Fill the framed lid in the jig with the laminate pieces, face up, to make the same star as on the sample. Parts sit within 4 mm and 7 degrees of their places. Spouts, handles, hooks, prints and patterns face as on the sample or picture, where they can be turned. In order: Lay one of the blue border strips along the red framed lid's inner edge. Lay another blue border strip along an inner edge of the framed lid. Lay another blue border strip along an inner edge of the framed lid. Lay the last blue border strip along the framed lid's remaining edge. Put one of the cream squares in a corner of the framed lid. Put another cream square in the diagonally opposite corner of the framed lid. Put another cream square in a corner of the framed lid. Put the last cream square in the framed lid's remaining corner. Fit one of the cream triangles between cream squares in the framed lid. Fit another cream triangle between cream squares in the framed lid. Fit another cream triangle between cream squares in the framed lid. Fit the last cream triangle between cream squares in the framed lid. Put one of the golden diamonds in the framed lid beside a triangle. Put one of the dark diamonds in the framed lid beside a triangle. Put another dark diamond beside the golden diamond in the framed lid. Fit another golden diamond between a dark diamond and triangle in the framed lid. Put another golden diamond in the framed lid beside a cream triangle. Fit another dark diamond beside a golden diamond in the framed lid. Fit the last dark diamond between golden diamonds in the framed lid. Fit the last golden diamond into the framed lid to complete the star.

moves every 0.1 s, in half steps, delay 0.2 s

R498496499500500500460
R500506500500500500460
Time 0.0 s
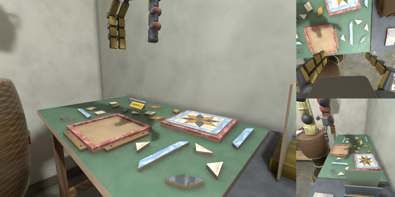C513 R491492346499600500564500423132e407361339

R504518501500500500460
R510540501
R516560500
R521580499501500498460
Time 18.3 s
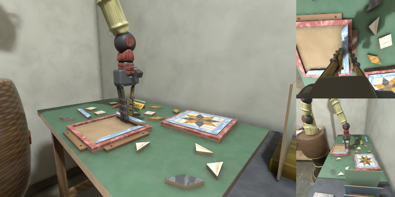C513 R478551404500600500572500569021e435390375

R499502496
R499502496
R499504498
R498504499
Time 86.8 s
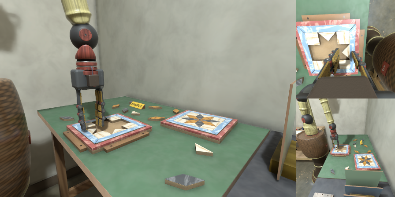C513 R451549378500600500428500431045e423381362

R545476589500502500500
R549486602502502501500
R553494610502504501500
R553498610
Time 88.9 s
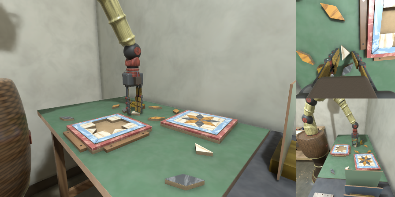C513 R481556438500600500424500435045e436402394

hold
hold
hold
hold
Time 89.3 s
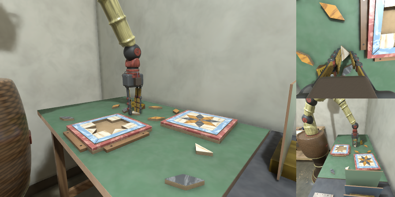C513 R481557438500600501424500435030e436403394

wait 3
R499486498
R500472494
R497458481
R493450463500498500500
R487450439
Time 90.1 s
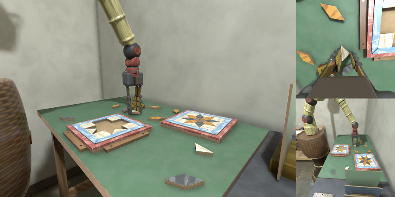C513 R481554437500600501424500435030e435401393

R483458415499498502500
R481482393498496501500
R479504387498496499500
R478520395
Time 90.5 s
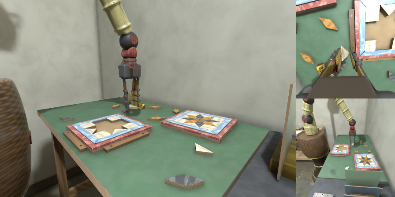C513 R479545425500600501425501434030e431391384

R483522410498498501500
R488518437498498501500
R492512461
R494504482
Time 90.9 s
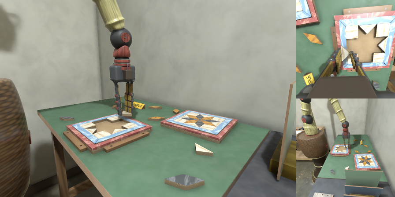C513 R475547405500600501426501433030e431387374

hold
hold
hold
R501498498
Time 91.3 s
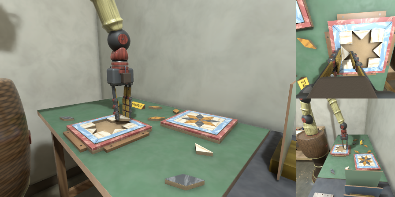C513 R473550398500600500427500432030e432388372

R501502498500498500500
R499506498500496500500
R498508499
R498506499
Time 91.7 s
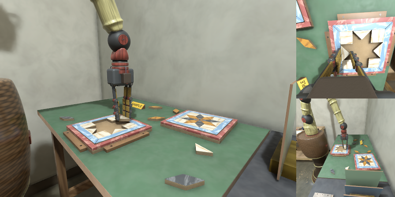C513 R473550398499600500427500431030e432388372

R500504500
R502500501
R502500501
hold
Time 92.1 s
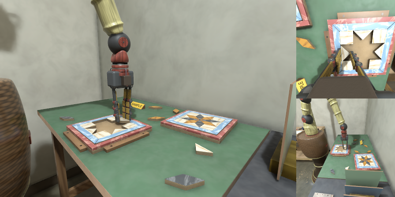C513 R473552399499600500428500431030e433389373

hold
hold
R501498498500500500514
hold
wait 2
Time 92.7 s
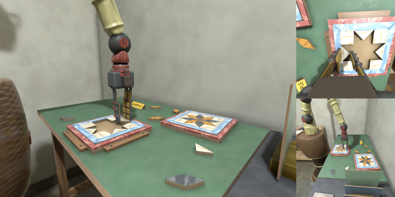C513 R474552399500600500428500431030e434390373

R498498499
hold
R499496498
R499490498
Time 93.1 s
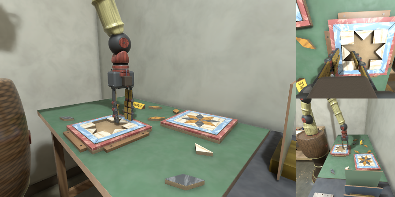C513 R474552399500600500428500431044e434390373

R501482498
R509472490
R523466477502502501500
R546466460502506501500
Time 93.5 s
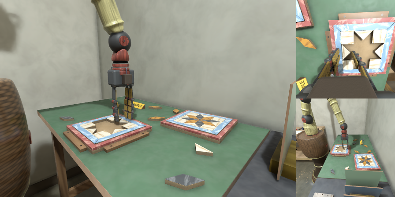C513 R474551399500600500428500431044e433389373

R566470447500506500500
R584480435498508499500
R590490427498510499500
R595496424500510500500
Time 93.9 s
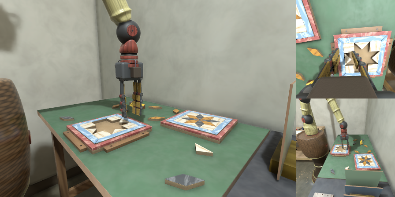C513 R483544392500600501426500433044e434386366

R595496422501510498500
R593498422499510498500
R593500423499508498500
R594510426499508498500
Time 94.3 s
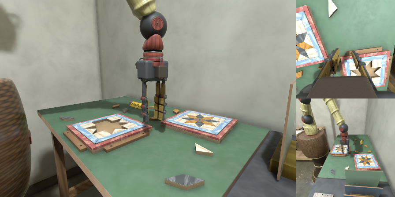C513 R503544376499600501421500439044e444390357

R592522427499510498500
R582534435498510499500
R569538444498508499500
R548532461
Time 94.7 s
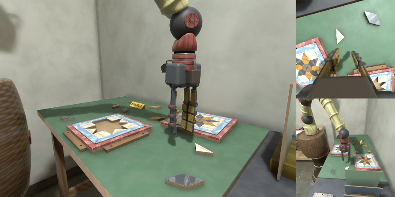C513 R526547357499600501416500445044e455398348

R529522477499502496500
R513510491
hold
hold
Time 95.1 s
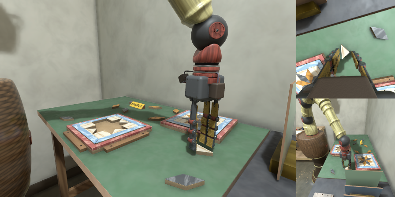C513 R536554350499600501415500448044e464408343

hold
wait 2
R496496501
hold
hold
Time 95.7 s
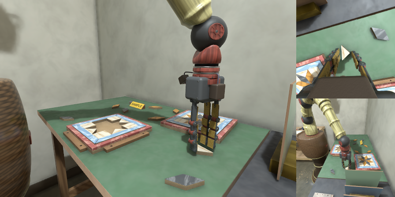C513 R536554350500600501415500448044e464408343

hold
R498504499500502500483
R498512499
R496510501
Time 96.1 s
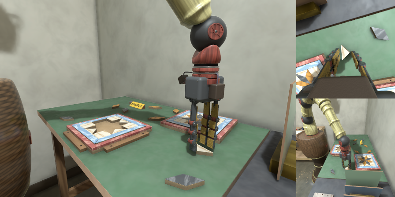C513 R536554350500600501415500448044e464408343

hold
Re514504504
hold
hold
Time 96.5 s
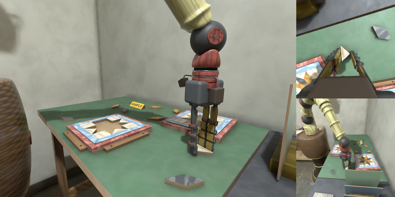C513 R536557350500600501414500448033e465410343

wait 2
R498496499
hold
R498494499
R498486499
R495474503500498500500
R483458510500490500500
